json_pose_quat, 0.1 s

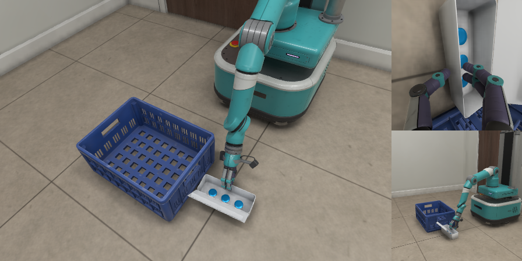R 585 104 44, 52 20 -83, 84 4 54, 19, tips 0 -17 122, 10 16 123, -10 15 123. Camera 975 282 844, -51 -40 -76, -56 83 -6
{"arm": {"position": [0.585, 0.104, 0.044], "rotation": [0.130, 0.642, 0.709, 0.261], "gripper": 0.019, "thumb": [0.000, -0.017, 0.122], "index": [0.010, 0.016, 0.123], "middle": [-0.010, 0.015, 0.123]}}

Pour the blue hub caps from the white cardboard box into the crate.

{"arm": {"position": [0.585, 0.104, 0.060], "rotation": [0.128, 0.643, 0.709, 0.260], "gripper": 0.043, "thumb": [0.000, -0.030, 0.122], "index": [0.010, 0.028, 0.123], "middle": [-0.010, 0.027, 0.123]}}
